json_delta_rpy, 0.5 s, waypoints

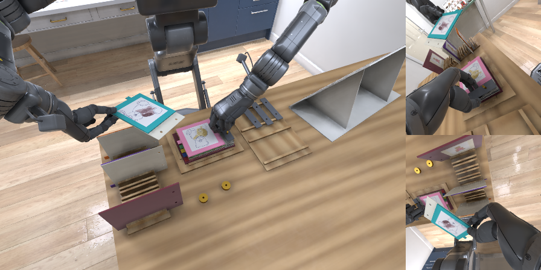R 468 -269 190, -62 71 -35, 23 -26 -94, 0, tips 18 41 124, 25 55 127, 7 54 125, -10 43 56, -21 38 54. L 468 24 42, -1 -3 -100, -12 99 -3, 22, tips 14 -27 125, 23 -64 126, 6 -64 125, -10 -41 58, -21 -38 55. Base. Camera 870 -165 556, -59 18 -79, 30 96 0

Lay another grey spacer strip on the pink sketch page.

{"right": {"position": {"x": 0.1, "y": 1.9, "z": -0.3}, "thumb": {"thumb_x": 2.3, "thumb_y": 27.1, "thumb_z": -13.0}, "index": {"index_x": -4.1, "index_y": -14.5, "index_z": -5.6}, "middle": {"middle_x": -1.6, "middle_y": -10.3, "middle_z": -5.6}, "ring": {"ring_x": -0.2, "ring_y": 0.2, "ring_z": -0.5}, "little": {"little_x": 0.7, "little_y": 0.0, "little_z": 0.5}}, "left": {"position": {"x": 0.0, "y": -0.7, "z": 32.2}, "rotation": {"roll": -0.7, "pitch": -0.5, "yaw": 1.6}, "grip": 0.45, "thumb": {"thumb_x": 1.0, "thumb_y": 10.9, "thumb_z": 0.0}, "index": {"index_x": 0.0, "index_y": -12.7, "index_z": 0.0}, "middle": {"middle_x": 0.0, "middle_y": -12.8, "middle_z": 0.0}, "ring": {"ring_x": 0.0, "ring_y": 0.9, "ring_z": 3.9}, "little": {"little_x": -0.3, "little_y": -0.4, "little_z": 1.7}}, "base": {"forward": 0.2, "left": 0.1, "turn_left": 0.0}}
